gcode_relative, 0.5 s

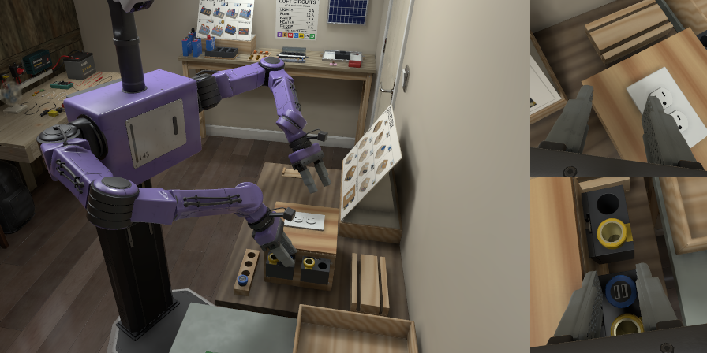R 559 46 145, 50 26 -83, 45 -89 -1, 35. L 508 277 233, 63 -13 -77, -21 -98 0, 49. Base. Camera 1010 -668 934, -51 68 -54, 80 60 1

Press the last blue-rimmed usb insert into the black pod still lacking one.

T1 G91 G1 X-36.3 Y-23.8 Z47.2 A-0.5 B0.0 C0.0 S38.1
